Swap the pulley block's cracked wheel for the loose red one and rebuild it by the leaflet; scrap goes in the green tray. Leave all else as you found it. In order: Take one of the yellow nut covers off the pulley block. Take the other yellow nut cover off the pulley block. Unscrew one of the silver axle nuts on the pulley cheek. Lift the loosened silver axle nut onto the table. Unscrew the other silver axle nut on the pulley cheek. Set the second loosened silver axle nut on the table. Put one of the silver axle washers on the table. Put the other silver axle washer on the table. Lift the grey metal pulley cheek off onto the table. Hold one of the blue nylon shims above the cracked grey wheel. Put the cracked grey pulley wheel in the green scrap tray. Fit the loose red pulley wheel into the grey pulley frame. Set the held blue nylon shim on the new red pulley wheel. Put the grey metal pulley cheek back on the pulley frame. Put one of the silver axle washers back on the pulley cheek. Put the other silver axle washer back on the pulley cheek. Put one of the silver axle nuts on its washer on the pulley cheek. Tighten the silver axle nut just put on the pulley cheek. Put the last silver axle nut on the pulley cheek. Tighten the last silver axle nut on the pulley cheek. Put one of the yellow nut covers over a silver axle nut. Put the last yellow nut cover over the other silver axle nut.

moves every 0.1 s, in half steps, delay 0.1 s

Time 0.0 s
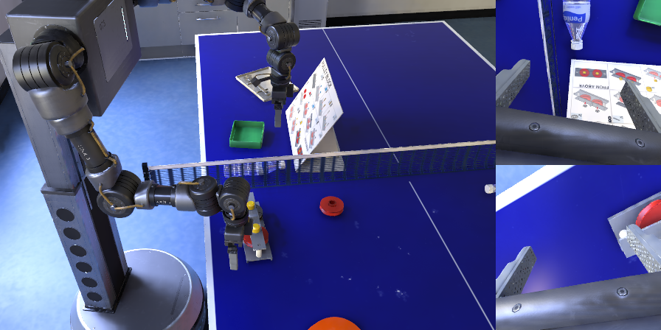C539 R489762475500600500512500599110e412714484 L523730599500600500512500599110e491636644

hold
R507490499499500496500 L494490505500520500500
R521474497498500489500 L484474515500548500500
R541452495497500479500 L472452528500578500500
R558432493497500470500 L461430538500598500500
R560430495497500467500 L457416544500606500500e480410556
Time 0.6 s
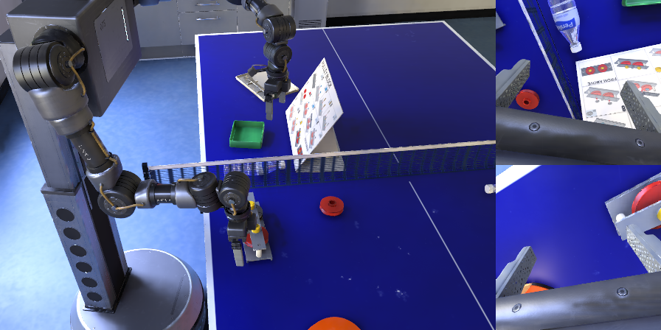C539 R496754473513599498512500599110e413714484 L518721604500600500556500583110e489629652

R547442495497500473500 L454408547500608500500e475398552
R527466497498500483500 L451404547501610501500
R511486498 L449402545501610501500e460418555
L452404546501610501500e453410553
L452404548500610503500e446410551
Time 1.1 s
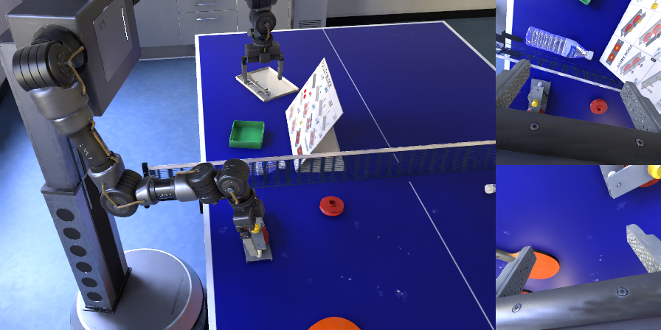C539 R503746473526597497512500599110e414713484 L507697616501600500600499501110e480605666

L449406551500610503500
R500500500 L445408552501610501500
L442416555501610501500e428438554
L440430559501608501500e424446553
L445448555501602501500e429466550
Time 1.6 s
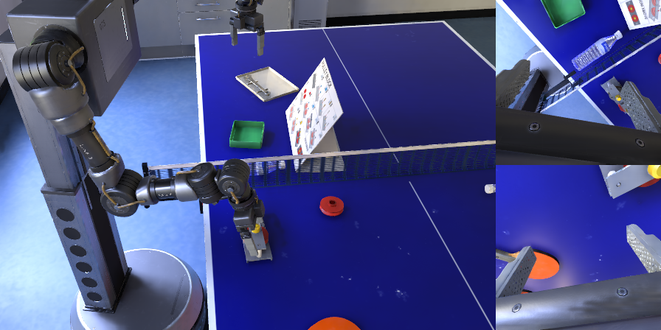C539 R503746473526597497512500599110e414713484 L495677628501600500565500424110e467592677

L454470544501588501500
L472488528500560503500
L488498514500530503500
hold
hold
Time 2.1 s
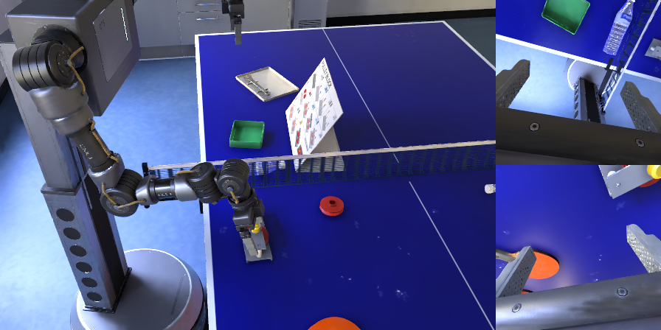C539 R503746473526597497512500599110e414713484 L486672637500600500515500401110e455589687

hold
hold
hold
hold
L500498500
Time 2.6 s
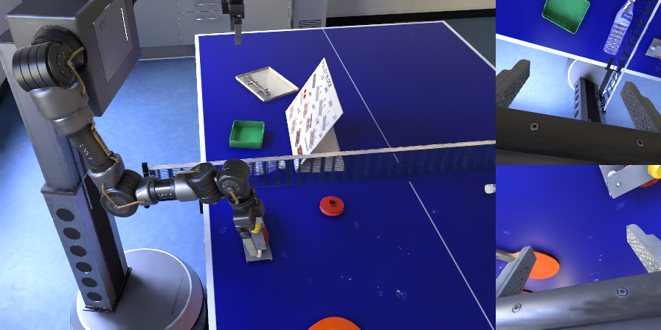C539 R503746473526597497512500599110e414713484 L486672636499600500516500401110e455589686

hold
hold
L497500500
hold
R500498500
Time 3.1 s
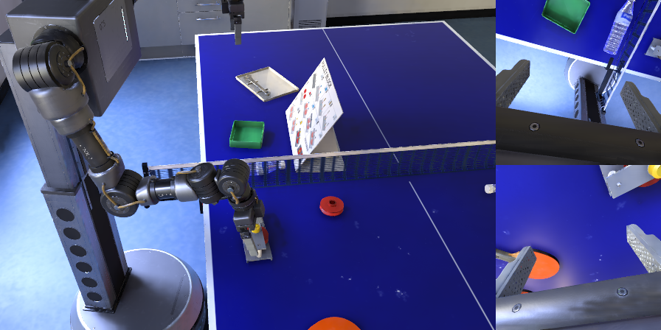C539 R503746473526597497512500599110e414713484 L486672636499600500516500401110e455588687

R504496502499498499500
R512488505495492497500
R525478507492482494500
R538466512486474491500
R549454518481464488500
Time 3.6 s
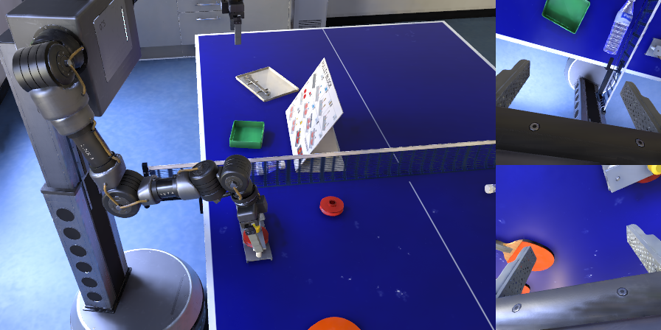C539 R508741474530595495501505600110e417712482 L486672636499600500516500401110e455588687

R557442527474456483500
R563432535470448481500
R566424543464440478500
R567418553459432478500
R563416561452426479500 L500500500
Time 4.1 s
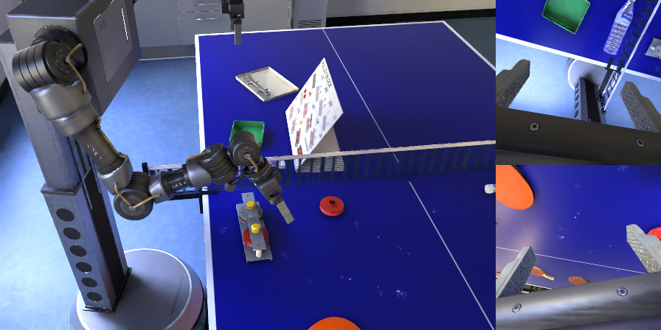C539 R523724484550586487459536584110e427708474 L486672636499600500516500401110e455588687

R557416570446422479500
R547420576437416478500
R534430577432412481500
R526438571426408481500
R529442574432402475500
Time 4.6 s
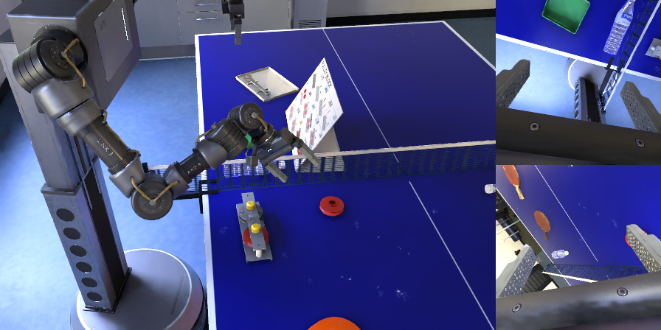C539 R535705502573568489433574507110e440696462 L486672637499600500516500401110e455589687

R529448577444402470500
R520456579453402472500
R502470574457406474500e526432431
R485480567457404474500e521428430
R466492555459406475500e514424426
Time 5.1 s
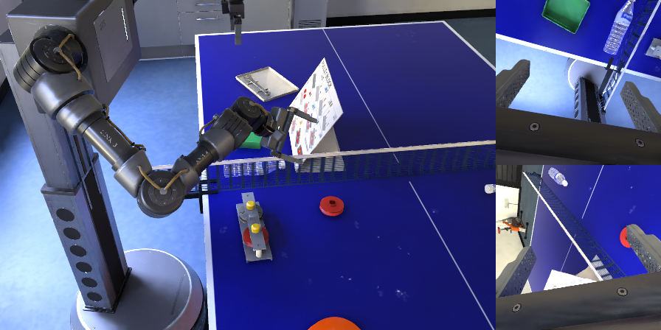C539 R538696520581551529480570432110e449678444 L486672636499600500516500401110e455589687

R450502537462408478500e508420428
R441502521475418487500e506420435
R454486512502450511500e514426455
R477470507526488538500e521444484
R490460509534510553500e528448501
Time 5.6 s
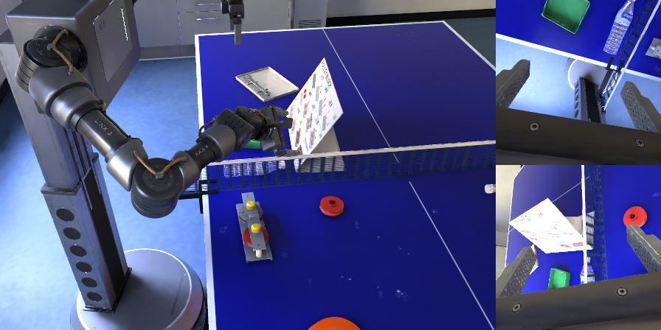C539 R527695526559553560522561424110e451663432 L486672636499600500516500401110e455589687

R481470515516504550500e538434509
R463494512485482535500e547412514
R451512496465466521500e547400517
R451522472457462515500e539392513
R457518450455468513500e530392513
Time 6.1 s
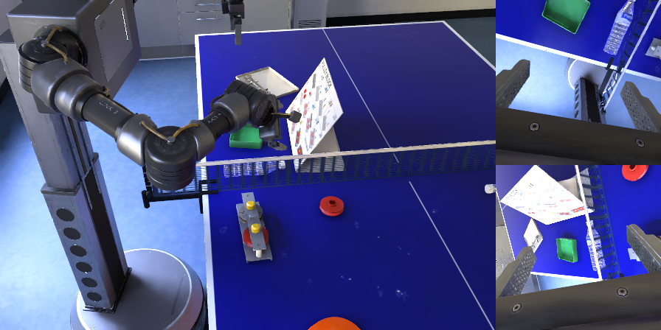C539 R520692527534572561509562422110e460645434 L486672637499600500516500401110e455588687

R464512433455474513500e523396514
R469506420457478515500e516402512
R473498414458484516500e511406515
R478488410460490515500e505410514
R481480410464494514500e502418517
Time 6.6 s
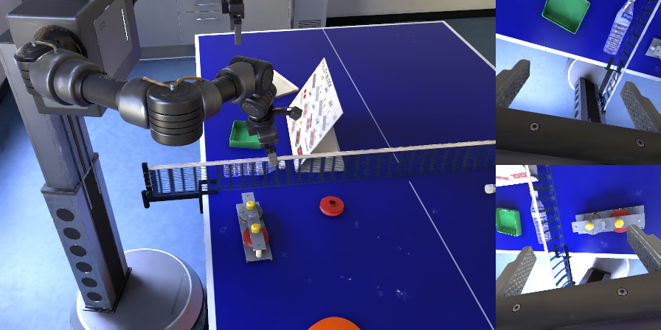C539 R511694506513594532520529406110e465616437 L486672636499600500516500401110e455588686

R482478411468496512500e498426515
R485474417470498511500e494434511
R487472426474502510500e492442510
R488474436478504509500e492450510
R490476444483504508500e492456510
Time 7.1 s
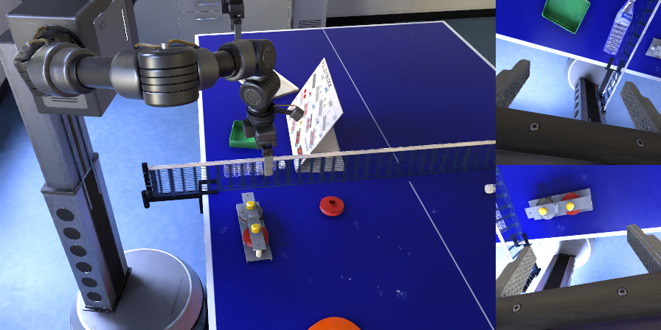C539 R507687486503600508518508402110e463600439 L486672636499600500516500401110e455588687

R491480457486502505500
R492482467488502505500
R494488478
R499494490496500501500
hold
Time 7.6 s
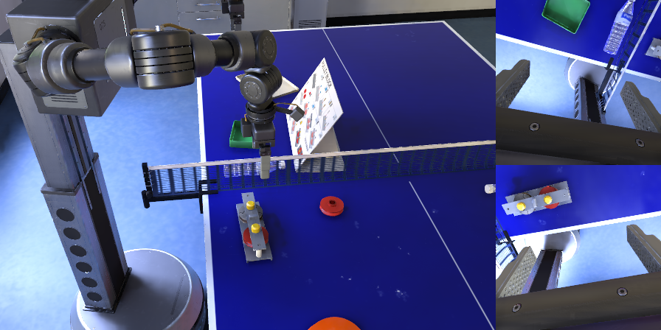C539 R505683479500600500516500401110e462595440 L486672636499600500516500401110e455589687

hold
hold
R499502501 L500502500
R499510501e499506499 L500508500e500508500
R500520500e499516499 L500520500e500518500
R499530499e499528499 L500530500e499530501
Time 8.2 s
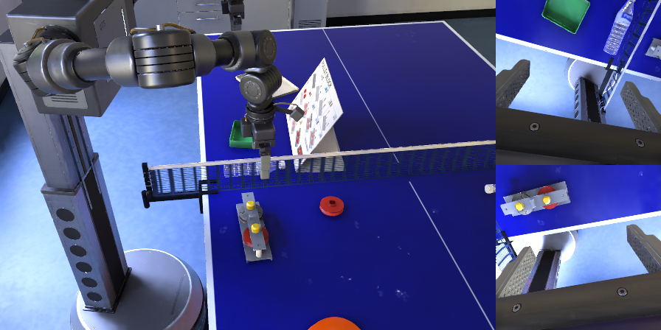C539 R505685479500600500516500401110e462596440 L486673637499600500516500401110e455590687

R500538500e499538499 L500538500e500538500
R500548500e500544500 L500546500e500544500
R500556500e501552499 L500554500e503550500
R499554499e501550499 L500554500e503550500
R500546500e500546497 L500548500e501546501
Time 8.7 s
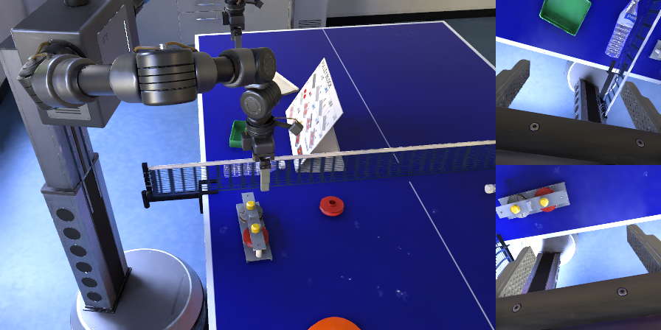C539 R505695479500600500516500401110e462605440 L486683637499600500516500401110e455599687

R500538500e499540499 L499540499e500540500
R500536500e499538499 L499536499e497540500
R499544499e499542499 L500542500e500544500
R500544500e500544500 L500544500e500544500
R500542500e499544499 L500544500e499544501
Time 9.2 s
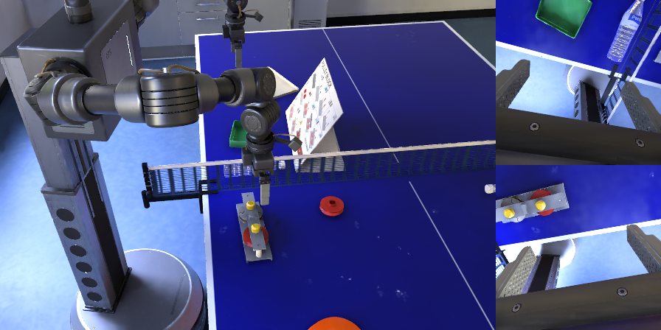C539 R505707479500600500516500401110e463619440 L486695636499600500516500401110e456612687

R500542500e499544499 L500544500e499544501
R500542500e499542499 L500542500e499544501
R500546500e500544500 L500544500e500544500
R500546500e500546500 L500546500e500546500
R500548500e499548499 L500548500e500548500
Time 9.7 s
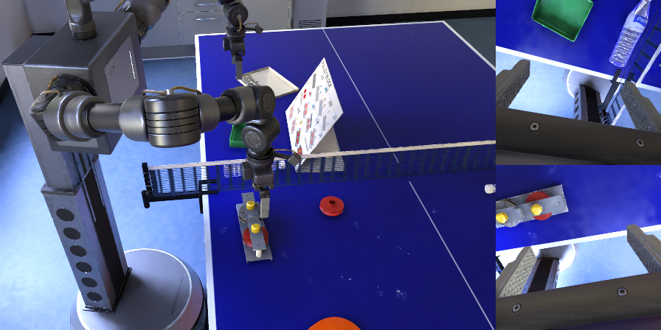C539 R505717479500600500516500401110e462627440 L486706636499600500516500401110e455621687

R500546500e499546499 L500546500e499548501
R500546500e499546499 L499544499e499546501
R500546500e499546499 L499546499e500546500
R500548500e499548499 L500548500e500548500
R500548500e499548499 L500548500e499548501
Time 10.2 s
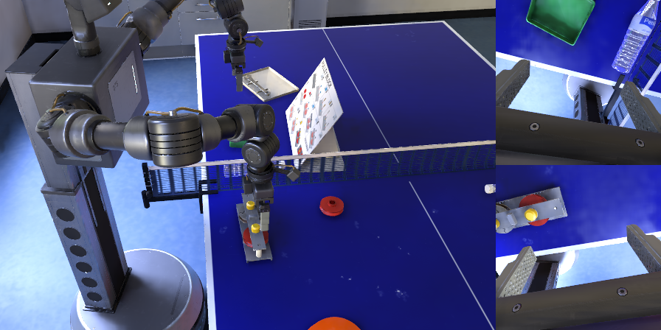C539 R505731479500600500516500401110e462642440 L486719636499600500516500401110e455636686

R500550500e499548499 L500548500e499548501
R500548500e499548499 L500548500e499548501
R499546499e499546499 L500546500e499548501
R500538500e499542499 L500540500e497544500
R500530500e497534500 L500530500e496536501
